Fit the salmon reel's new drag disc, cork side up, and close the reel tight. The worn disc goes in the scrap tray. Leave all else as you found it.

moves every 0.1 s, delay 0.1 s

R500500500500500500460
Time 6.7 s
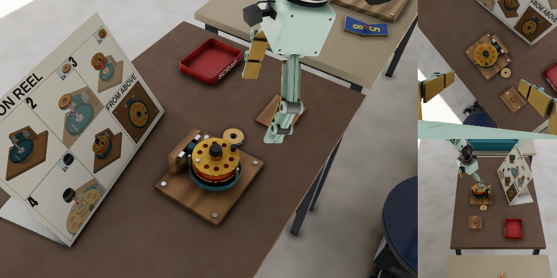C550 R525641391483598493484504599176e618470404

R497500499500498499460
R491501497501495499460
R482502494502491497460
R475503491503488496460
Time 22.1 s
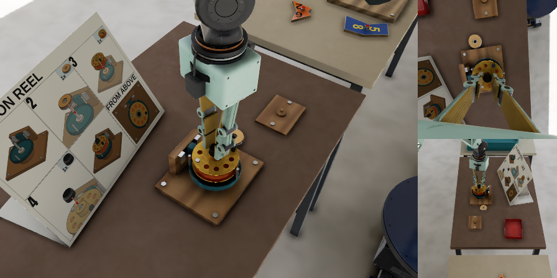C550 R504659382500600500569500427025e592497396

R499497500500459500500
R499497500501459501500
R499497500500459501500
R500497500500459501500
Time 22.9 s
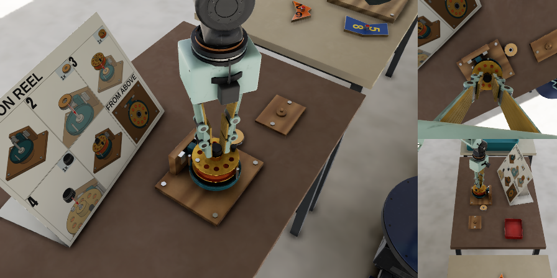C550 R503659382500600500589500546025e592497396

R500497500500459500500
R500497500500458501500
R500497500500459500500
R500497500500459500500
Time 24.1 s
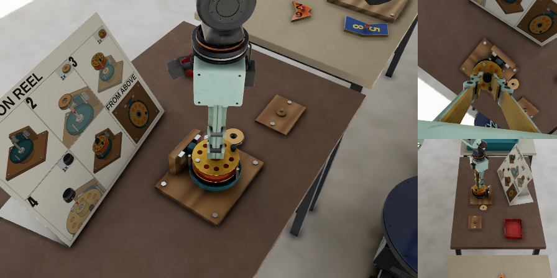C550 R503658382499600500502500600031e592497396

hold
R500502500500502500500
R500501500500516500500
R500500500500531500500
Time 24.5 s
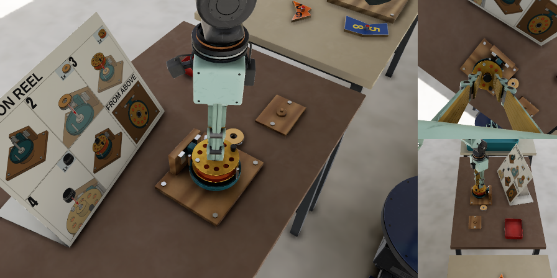C550 R503658382499600500505500600038e592496396

R500500500500540500500
R500500500500542500500
R500501500500541500500
R500501500500541500500
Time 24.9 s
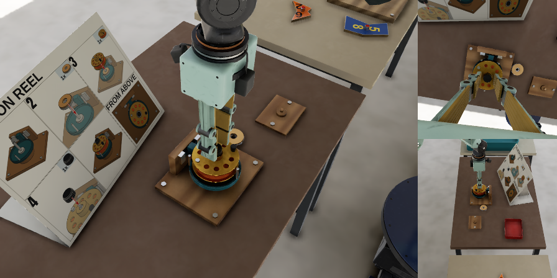C550 R503658382499600500559500581038e592496396

R500500500500541500500
R500500500500541500500
R500500500499541500500
R500500500499541500500
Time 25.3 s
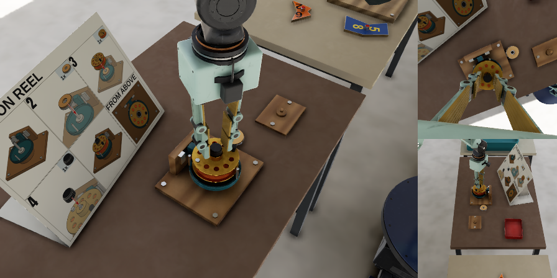C550 R503658382499600500594500533038e592496396

R500500500500542500500
R500500500500541500500
R500501500500541500500
R500501501500541500500
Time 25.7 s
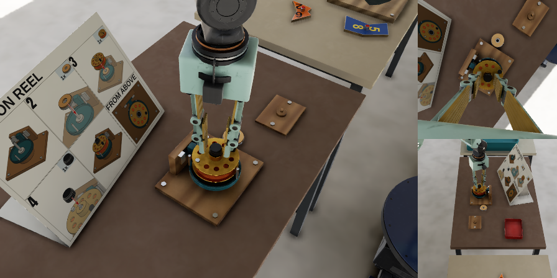C550 R503658382499600500596501473038e592496396

R500500500500541500500
R500500500500541500500
R500500500499541500500
R500501500499541500500
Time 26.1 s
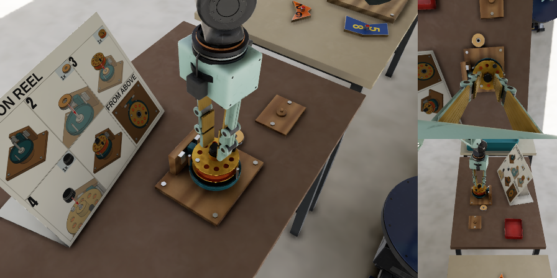C550 R503658383499600500564501423038e592497396

R500500500500541500500
R500500499500541500500
R500500499500541500500
R500500500500541500500
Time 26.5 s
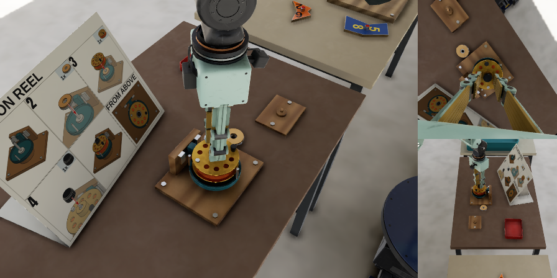C550 R503658382499600500509500400038e592497396

R500500500500541500500
R500501500499541500500
R500501500499542500500
R500500500500542500500
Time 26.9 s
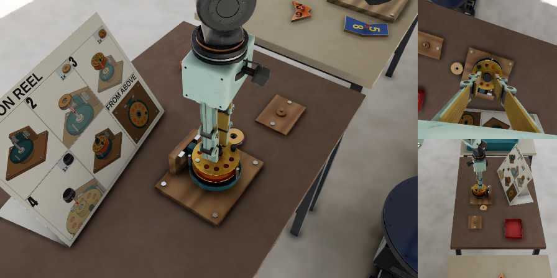C550 R503659382499600500450500413038e592497396

R500499500500541500500
R500500500500541500500
R500500500500541500500
R500500500500541500500
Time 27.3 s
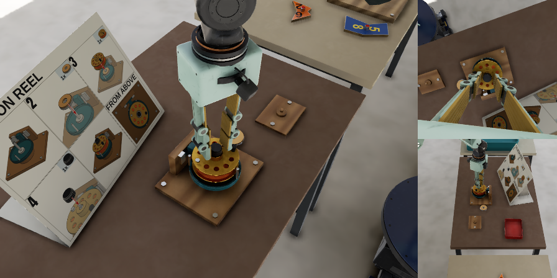C550 R503659383500600500409500457038e592497396

R500500500499541500500
R500500500499541500500
R500500500500541500500
R500500500500541500500
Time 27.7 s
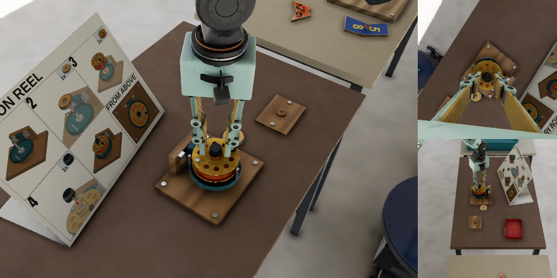C550 R503659382500600500401500516038e592497396

R500500500500541500500
R500500500500542500500
R500500500500542500500
R500500500500541500500
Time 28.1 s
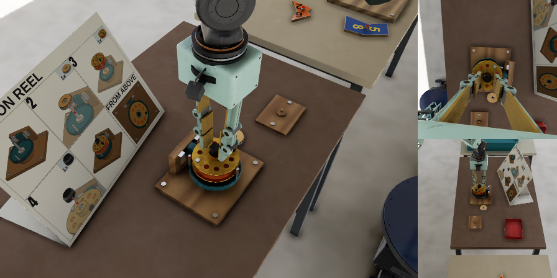C550 R503659382500600500429500570038e592497396

R500500500500540500500
R500500500500527500500
R500500500500511500500
hold
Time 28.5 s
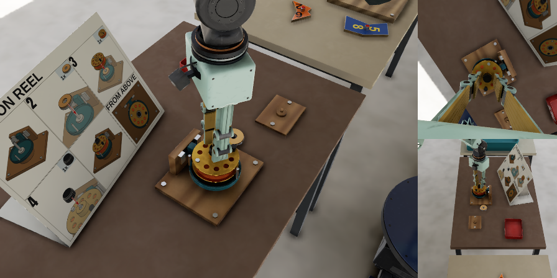C550 R503659383500600500468500595038e592497396

hold
R500500500500500500462
hold
hold
hold
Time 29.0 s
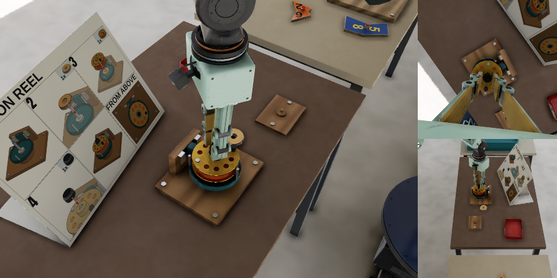C550 R503659382500600500469500595025e592497396

R500500500500498500500
R500500500500486500500
R500500500500470500500
R500499500500461500500
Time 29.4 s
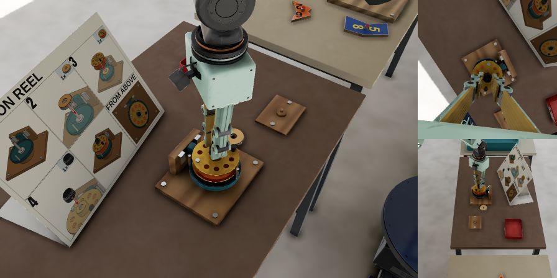C550 R503659382500600500456500590024e592497396

R500499500500459500500
R500499500500459500500
R500499500500458500500
R499499500500458500500
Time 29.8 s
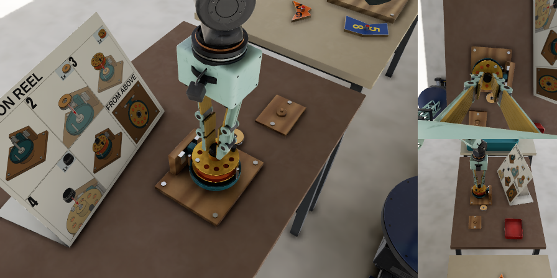C550 R503659382500600500417500556024e592497396

R499499500500459500500
R499499501500459500500
R499499500500459501500
R499499500500459501500
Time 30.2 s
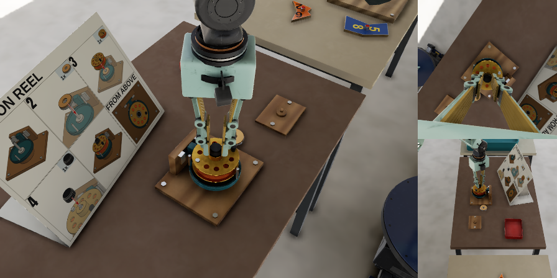C550 R503659382500600500400500498024e592497396

R499498500500459500500
R499498501501459500500
R499498501501458501500
R499498500500458501500
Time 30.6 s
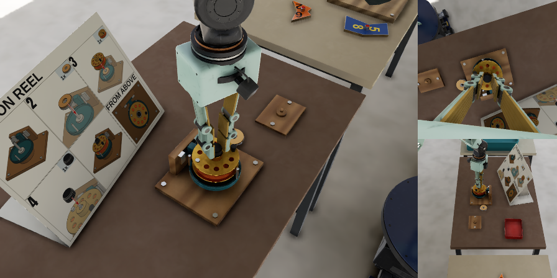C550 R504659382500600500419500441024e592497396

R499498500500459500500
R499498500500459500500
R499498500501459501500
R499498500500459501500
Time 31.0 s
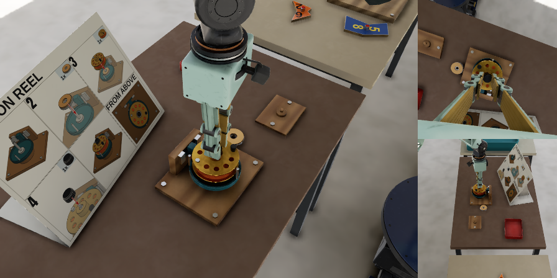C550 R504659382500600500475500403024e592497396

R499498500500459501500
R499498500500458500500
R499497500501459501500
R499497500500459501500
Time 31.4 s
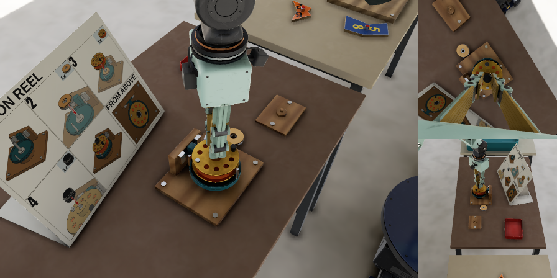C550 R504659382500600500534500406024e592497396

R499497500500459500500
R499497500500459500500
R499497500500459501500
R499497500500459501500
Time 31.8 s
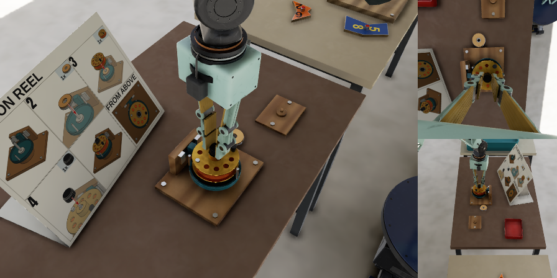C550 R504659382500600500581500442024e592497396

R499497500501458500500
R499497500501458500500
R499497500500459501500
R499497500500459501500
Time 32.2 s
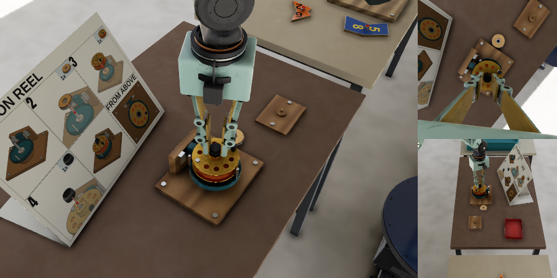C550 R503658382500600500600500492024e592497396

R499497500500459500500
R499497500500458500500
R500497500500459501500
R500497500500459501500
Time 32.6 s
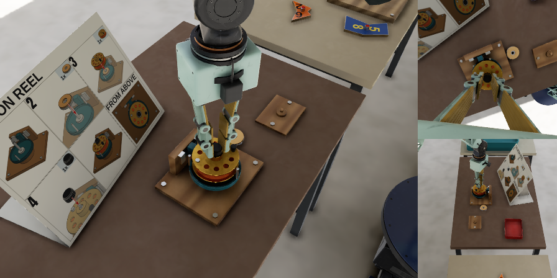C550 R503658382500600500587500550024e592497396

R499497500500459500500
R499497500500459500500
R500497500500459501500
R500497500500459501500
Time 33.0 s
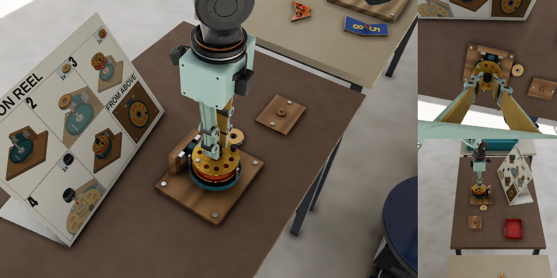C550 R503658382500600500543500590024e592497396

R500497500500470500500
hold
hold
R500497500500500500500
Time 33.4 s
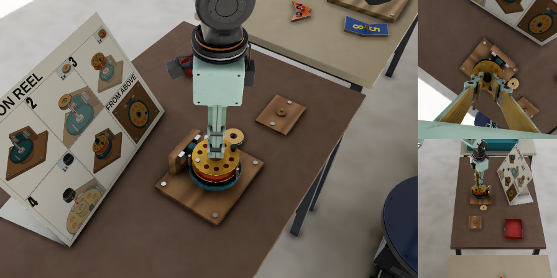C550 R503658382500600500503500600024e592497396

hold
R500497500500500500514
hold
hold
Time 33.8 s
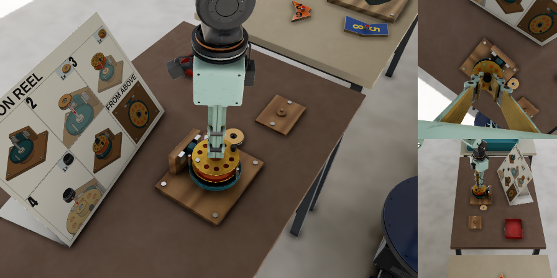C550 R503658382500600500503500600024e592497396

R500499500
hold
R500502500500512500500
R500500500500529500500
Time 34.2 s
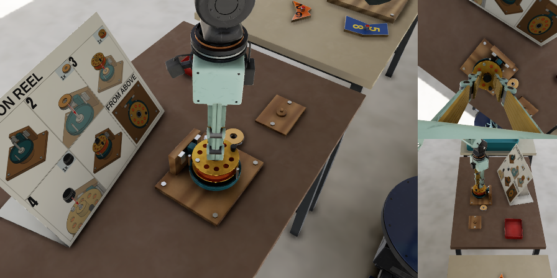C550 R503658382500600500503500600038e592496396

R500500500500539500500
R500500500500541500500
R501501500500541500500
R500501500500541500500
